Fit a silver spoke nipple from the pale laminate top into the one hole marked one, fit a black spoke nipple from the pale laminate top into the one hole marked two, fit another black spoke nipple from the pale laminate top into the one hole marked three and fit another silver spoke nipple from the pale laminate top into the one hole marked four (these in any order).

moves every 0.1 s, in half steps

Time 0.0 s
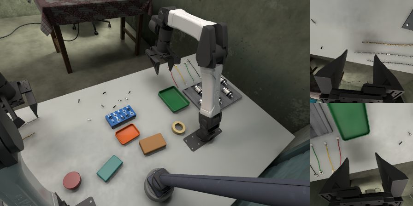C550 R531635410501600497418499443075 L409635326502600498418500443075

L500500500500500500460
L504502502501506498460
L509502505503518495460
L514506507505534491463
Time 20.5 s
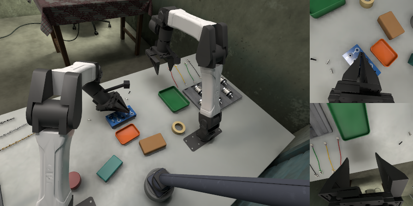C550 R531635410501600497418499443075 L491650355562576480479492403005

hold
hold
hold
L497512496500502500500
L497520494500506500500
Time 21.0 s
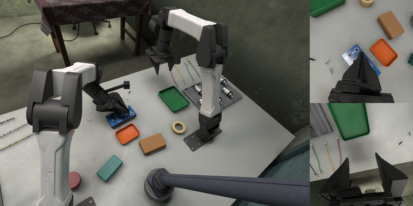C550 R531635410501600497418499443075 L491650355562576480479492403005

L495526493497504501500
L494526495496502503500
L492526494495502504500
L489532492494502508500
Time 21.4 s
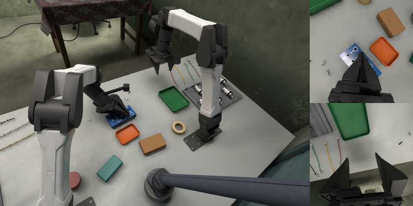C550 R531635410501600497418499443075 L491653354562576478477491403005

L491536491
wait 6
L494516499496498507500
L495502504499494506500
L495500506500494504500
L496502503499496506500
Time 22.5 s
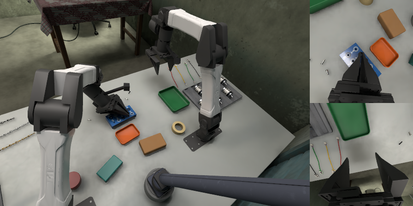C550 R531635410501600497418499443075 L491653354562576479479490403005

L496508503497498505500
L493514501495500504500
L491524500497502505500
L493532496497504510500
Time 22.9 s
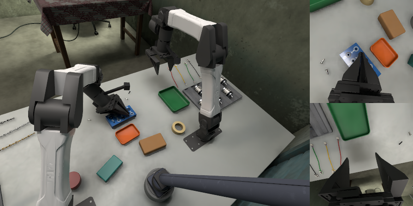C550 R531635410501600497418499443075 L491653355562576478481487403005

L493534496
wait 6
L494514499501502507500
L496496503503500504500
L495496504504500505500
L499500502
L496508500502500505500
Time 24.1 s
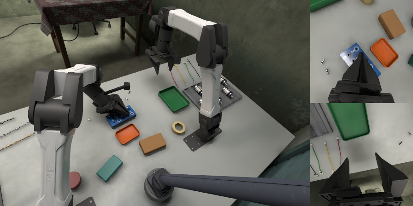C550 R531635410501600497418499443075 L492653355561576478481488403005

L496516498498500504500
L493526496496502507500
L492534494495504509500
L489536494
L489536494495502509500
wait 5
L495514497502504505500
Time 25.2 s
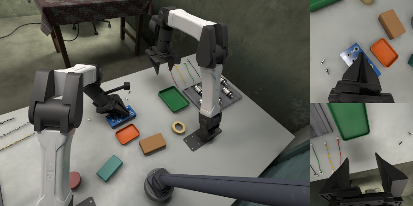C550 R531635410501600497418499443075 L491653355561576478481487403005

L498496499505504503500
L496496500508504502500
L496498500505504503500
L499504497503504504500
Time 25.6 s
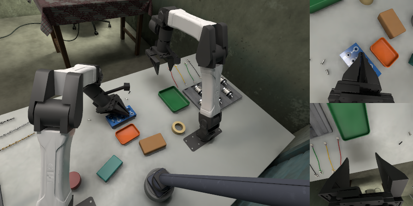C550 R531635410501600497418499443075 L492653354561576478479489403005

L495512497500502504500
L491522495497502505500
L493528492495504509500
L493530492
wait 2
L495512497499502506500
L496496500503500504500
L495496502
L497498501
L497508501500500504500
L496518500497500505500
L496526495496502507500
L489534494495502509500
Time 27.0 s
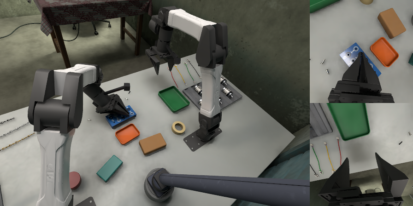C550 R531635410501600497418499443075 L491653354561576479479489403005

hold
L493534492
hold
L490536493
L490532493
L496516498498500508500
L496500503502498505500
L494498503503498506500
hold
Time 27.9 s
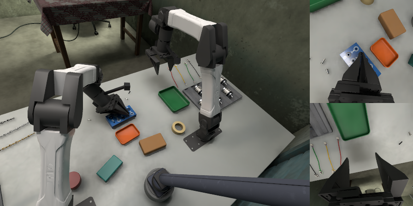C550 R531635410501600497418499443075 L491653354561577479481489403005

L493506501502500505500
L495516497497500505500
L494524495496502507500
L486532493495502509500
L489534490
hold
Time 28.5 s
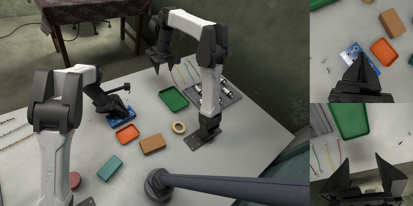C550 R531635410501600497418499443075 L491653355560577479481489402005

hold
L493512496498500508500
L496494503502498505500
L493494505503498506500
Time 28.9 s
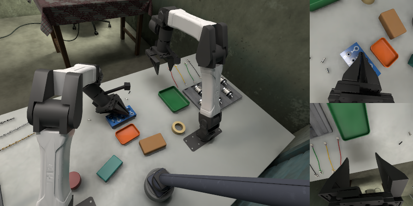C550 R531635410501600497418499443075 L491652355560577479482488402005

L491498504503498506500
L492506503501500507500
L496514498497500505500
L492522498497500505500
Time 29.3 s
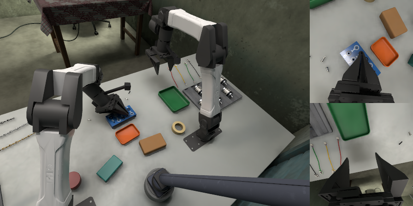C550 R531635410501600497418499443075 L491653355559578479482487402005

L494530495496502507500
L492530494
L490526493496502507500
hold
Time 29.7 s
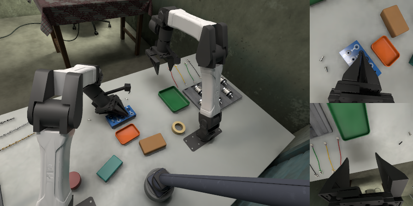C550 R531635410501600497418499443075 L490654354558579479482487402005

hold
hold
hold
L494520495
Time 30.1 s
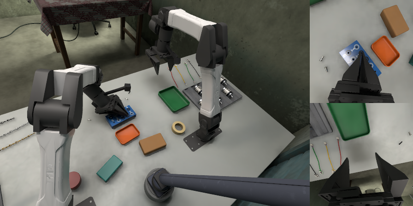C550 R531635410501600497418499443075 L490654354558579479482487402005

L494518495497502505500
L496510498501500503500
L501502498502500501508
L498502499
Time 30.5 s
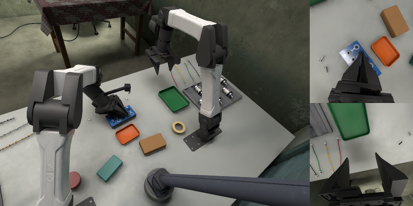C550 R531635410501600497418499443075 L490654354558579479483487402013

hold
hold
hold
hold
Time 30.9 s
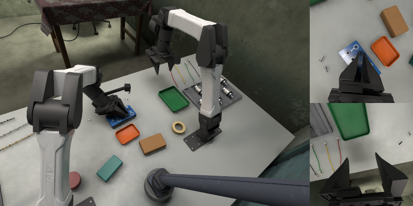C550 R531635410501600497418499443075 L490654354558579479483487402013

hold
hold
hold
hold
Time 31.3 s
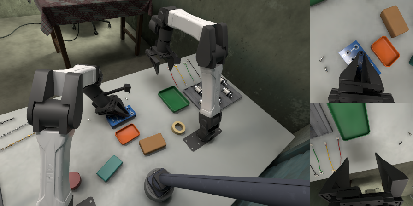C550 R531635410501600497418499443075 L490654354558579479483487402013

hold
hold
hold
hold
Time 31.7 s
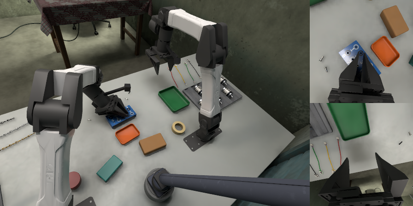C550 R531635410501600497418499443075 L490654354558579479483487402013

hold
R491500495503492506460 L500490500504500502500
R481502488506480514460 L497476496506500501500
R464510479508466523460 L485462494512496504500
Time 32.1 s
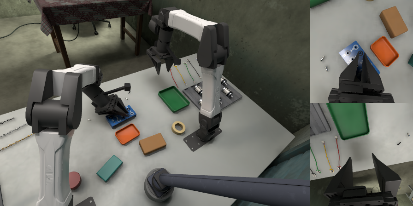C550 R530636409497600499421497438047 L490652354558579480483488402013

R443518470512452529466 L471452491514494507500
R427524459515442533500 L441452478511488513500
R417526447515436533500 L418460463510482516500
R411526442515434533500 L403470449508478520500
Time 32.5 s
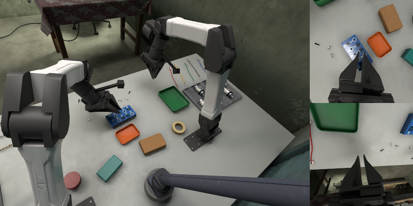C550 R518640403480598502445491417013 L483645351555583490489495401013

R406526442515432531500 L399474442508476520500
R404524443515434531500 L396474443508474523500
R399524442515434533500 L396474443510472523500
R404526443515434533500 L396474445512470524500
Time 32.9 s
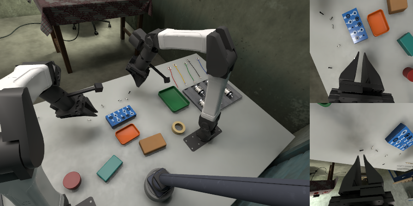C550 R500645392459591498489493401013 L462640342542590504507501400013

R412530445515438531500 L396474443511468526500
R428532453515446528500 L397474442510468528500
R444534460510454523500 L398472437510468528500
R467530472506470514500 L400474441508468527500
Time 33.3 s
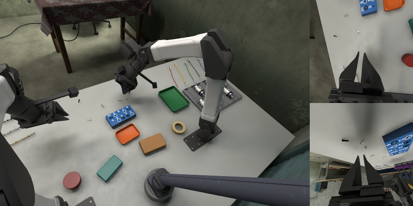C550 R482651382442581487532507406013 L439635330520596521531515406013

R484524483503484506500 L406476446507470526500
R496516491 L429480458505476521500
R500514496498496499500 L455486470503484515500
R502510496 L478492482
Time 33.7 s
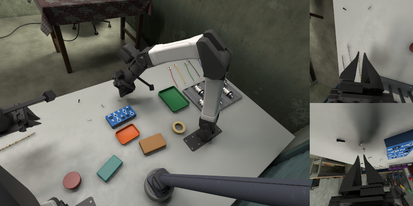C550 R480653381441579485538510408013 L425631323502596527545523414013

hold
L497500496500500500500
hold
R500506496
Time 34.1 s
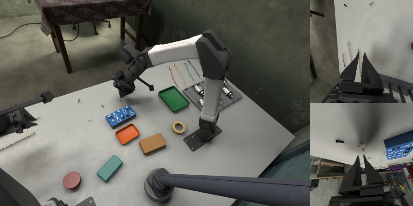C550 R480654380441579484538509408013 L423630322500596527546524414013

R502512492499496497500
R503520490498496495500
R504524488498496495500
R505524487498496495500
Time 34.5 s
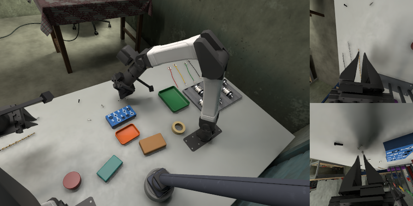C550 R480656379443580482540508409013 L423630322500596527546524414013

R503522490498496495500
R501518494498498495500
R501512498
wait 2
R497496501499502502500
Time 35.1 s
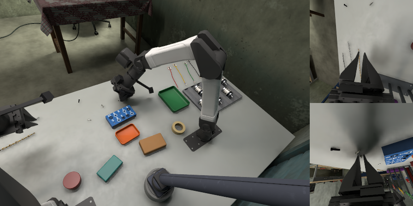C550 R480659378445581481541507409013 L423630322500596527546524414013

R495486504500506504500
R496492500498506504500
R498500499497504501500
R500508500498502499500
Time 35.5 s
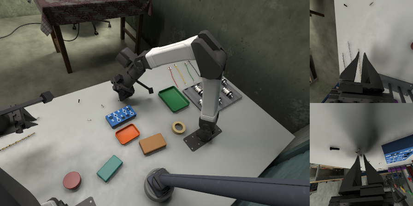C550 R480658378443580482538506408013 L423630322500596527546524414013

R500512500499502497500
R500512500
R503510504
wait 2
R502504501
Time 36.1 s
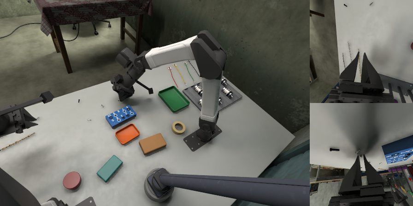C550 R480658378444581482538506408013 L423630322500596527546524414013

R504502502500500500494
R504502502
hold
R503502499501500498497
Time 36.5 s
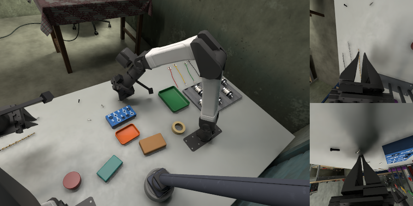C550 R480658378443580482538506408005 L423630322500596527546524414013

R503498499500500500500
R500484504503502504500
R493468501504500509500
R493462505504500509500
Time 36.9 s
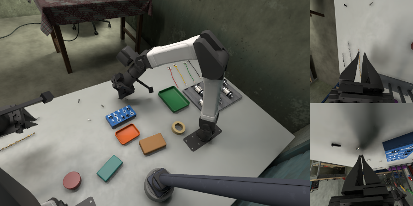C550 R479656379442579483538508408005 L423630322500596527546524414013

R495468502503500506500
R496482498503500504500
hold
hold
hold
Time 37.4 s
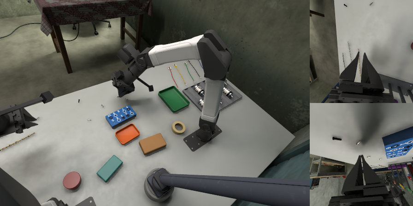C550 R479653379440578484537510408005 L423630322500596527546524414013

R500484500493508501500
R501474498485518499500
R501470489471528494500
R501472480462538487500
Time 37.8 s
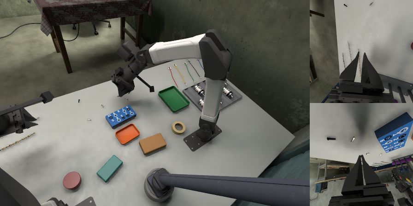C550 R480650378440578482528500404005 L423630322500596527546524414013

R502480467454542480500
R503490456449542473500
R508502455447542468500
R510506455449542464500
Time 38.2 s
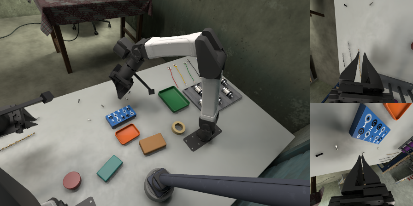C550 R480647369448580471492462408005 L423630322500596527546524414013

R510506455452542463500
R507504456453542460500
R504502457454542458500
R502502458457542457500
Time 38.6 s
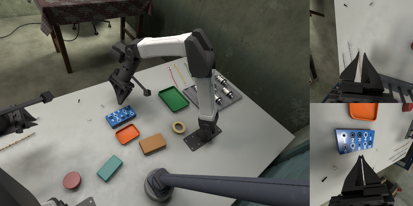C550 R482648362458582460460444428005 L423630322500596527546524414013

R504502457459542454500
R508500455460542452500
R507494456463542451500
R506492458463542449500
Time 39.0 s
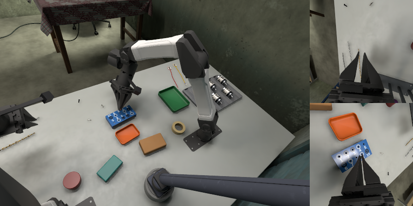C550 R483647352473580447421450465005 L423630322500596527546524414013

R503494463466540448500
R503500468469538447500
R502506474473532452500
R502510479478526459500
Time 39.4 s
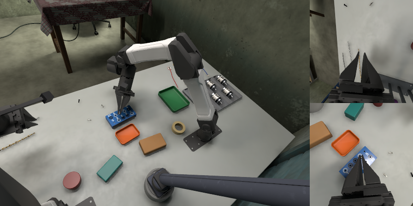C550 R484648347485575436403475494005 L423630322500596527546524414013

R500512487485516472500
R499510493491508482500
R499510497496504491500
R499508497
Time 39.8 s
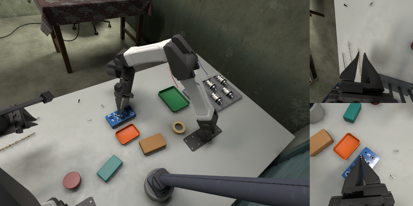C550 R484649346488574433401485501005 L423630322500596527546524414013

R500506496
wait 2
R503512499500498500500
R502520501502496501500
R504520497501494498500
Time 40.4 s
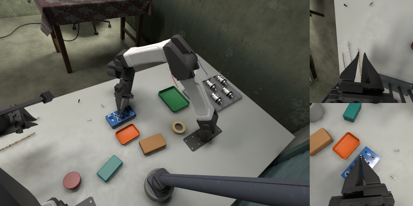C550 R484651346489574434401485500005 L423630322500596527546524414013

R505516498
R503510499499500497500
hold
hold
R501504494496498500500
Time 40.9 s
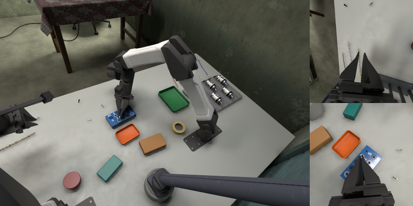C550 R485652346490574434401486499005 L423630322500596527546524414013

R499504493492498503500
R499504493492500503500
R499504493495498502500
R501504494496498500500
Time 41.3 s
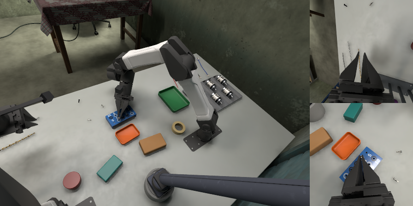C550 R485653345489571431401484499005 L423630322500596527546524414013

hold
hold
R499500497499502497500
R498502499498504495500
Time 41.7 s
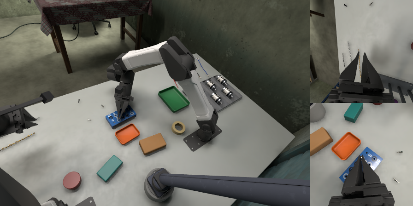C550 R485653345489571430401485499005 L423630322500596527546524414013

R500508500498504495500
R502514496498502495500
R506522501501500494500
R511528501504496493500
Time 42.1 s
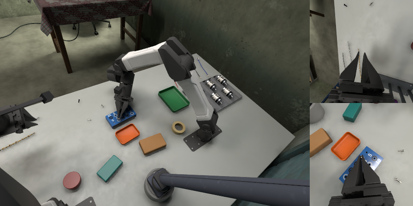C550 R485654345490571430401487501005 L423630322500596527546524414013

R512528504505496494500
hold
hold
hold
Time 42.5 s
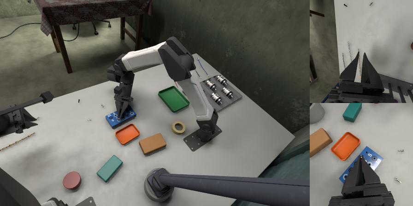C550 R485654345490571430401487501005 L423630322500596527546524414013

hold
hold
hold
hold
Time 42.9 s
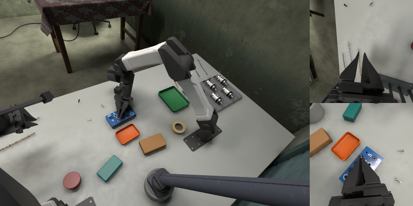C550 R485654345490571430401487501005 L423630322500596527546524414013

hold
hold
hold
R505516503502498496500
